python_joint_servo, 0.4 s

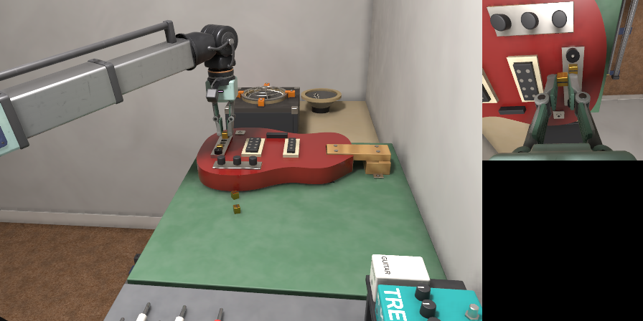R joints 37 96 173 173 0 -96 143, 687 -486 117, -1 0 -100, 0 100 0, 14. Torso joints 621. Base. Camera -322 -708 526, 88 16 -44, 16 -99 -5
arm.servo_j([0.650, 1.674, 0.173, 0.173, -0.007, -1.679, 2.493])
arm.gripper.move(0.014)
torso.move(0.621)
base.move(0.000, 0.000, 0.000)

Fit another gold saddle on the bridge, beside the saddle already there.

arm.servo_j([0.618, 1.648, 0.175, 0.176, 0.000, -1.649, 2.523])
arm.gripper.move(0.000)
